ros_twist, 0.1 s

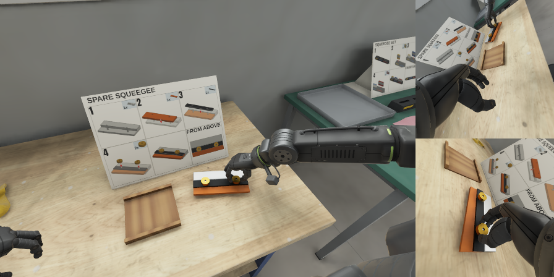R 425 -238 916, 0 0 -100, 67 75 0, 18, tips 8 27 103, 21 57 105, 5 58 104, -8 33 49, -18 33 44. L 341 271 1011, 0 0 -100, -57 82 0, 34, tips 12 -16 104, 20 -62 105, 5 -62 105, -8 -34 56, -18 -33 50. Base. Head -20 43. Camera 128 -27 1424, 69 -25 -68, -34 -94 0

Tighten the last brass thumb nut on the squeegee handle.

right_twist: {linear: {x: 0.000, y: 0.000, z: 0.000}, angular: {x: 0.00, y: 0.01, z: -0.83}}
right_gripper: {position: 0.003}
right_thumb: {thumb_x: 0.012, thumb_y: -0.002, thumb_z: 0.000}
right_index: {index_x: 0.000, index_y: 0.000, index_z: 0.000}
right_middle: {middle_x: 0.000, middle_y: 0.000, middle_z: 0.000}
right_ring: {ring_x: 0.000, ring_y: 0.000, ring_z: 0.000}
right_little: {little_x: 0.000, little_y: 0.000, little_z: 0.000}
left_twist: {linear: {x: 0.000, y: 0.000, z: 0.000}, angular: {x: 0.00, y: 0.00, z: 0.00}}
left_gripper: {position: 0.034}
left_thumb: {thumb_x: 0.000, thumb_y: 0.000, thumb_z: 0.000}
left_index: {index_x: 0.000, index_y: 0.000, index_z: 0.000}
left_middle: {middle_x: 0.000, middle_y: 0.000, middle_z: 0.000}
left_ring: {ring_x: 0.000, ring_y: 0.000, ring_z: 0.000}
left_little: {little_x: 0.000, little_y: 0.000, little_z: 0.000}
cmd_vel: {linear: {x: 0.000, y: 0.000}, angular: {z: 0.00}}
head: {pan: 0.00, tilt: 0.00}
